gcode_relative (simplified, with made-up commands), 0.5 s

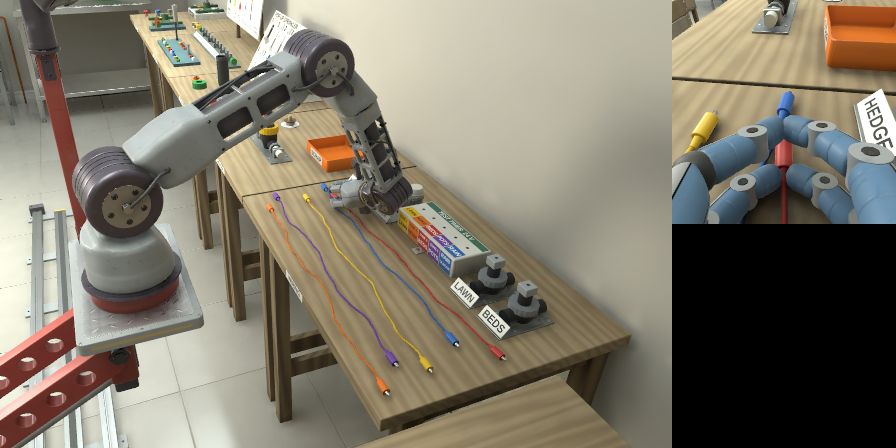R 812 309 877, -11 90 -41, 99 13 2, 0, tips 18 -5 147, 18 6 147, -18 8 146, -18 -9 146. Base. Camera 240 -952 1602, 35 78 -51, 92 -40 2

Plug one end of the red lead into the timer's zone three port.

M100 (thumb) 0.0 20.7 -18.6
M100 (index) 0.0 -25.4 -29.5
M100 (middle) 0.0 -25.4 -28.9
M100 (ring) 0.0 26.4 -28.7
